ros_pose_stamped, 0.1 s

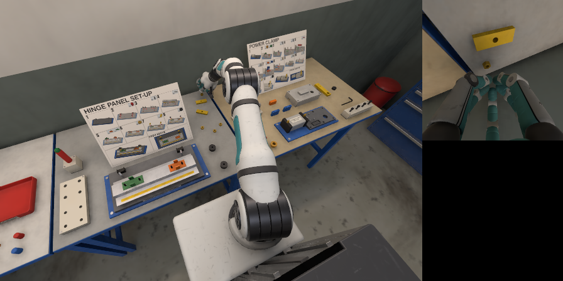R 868 -160 62, 54 22 -81, 76 29 58, 13, tips 0 -15 147, 14 -4 147, 8 11 147, -9 12 147, -14 -4 147. Base. Head -23 55. Camera 9 157 818, 52 -23 -82, -40 -92 0
pose: {position: {x: 0.8678, y: -0.1596, z: 0.0622}, orientation: {x: 0.538, y: 0.785, z: 0.255, w: 0.170}}
gripper: {position: 0.0131}
thumb: {thumb_x: 0.0000, thumb_y: -0.0150, thumb_z: 0.1470}
index: {index_x: 0.0136, index_y: -0.0043, index_z: 0.1466}
middle: {middle_x: 0.0084, middle_y: 0.0114, middle_z: 0.1468}
ring: {ring_x: -0.0087, ring_y: 0.0116, ring_z: 0.1468}
little: {little_x: -0.0137, little_y: -0.0043, little_z: 0.1466}
base: {forward: 0.0000, left: 0.0000, turn_left: 0.000}
head: {pan: -0.409, tilt: 0.968}

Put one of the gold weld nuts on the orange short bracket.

pose: {position: {x: 0.8758, y: -0.1538, z: 0.0464}, orientation: {x: 0.541, y: 0.782, z: 0.255, w: 0.175}}
gripper: {position: 0.0134}
thumb: {thumb_x: 0.0000, thumb_y: -0.0153, thumb_z: 0.1472}
index: {index_x: 0.0140, index_y: -0.0044, index_z: 0.1467}
middle: {middle_x: 0.0087, middle_y: 0.0117, middle_z: 0.1470}
ring: {ring_x: -0.0089, ring_y: 0.0118, ring_z: 0.1470}
little: {little_x: -0.0140, little_y: -0.0043, little_z: 0.1467}
base: {forward: 0.0001, left: 0.0001, turn_left: 0.000}
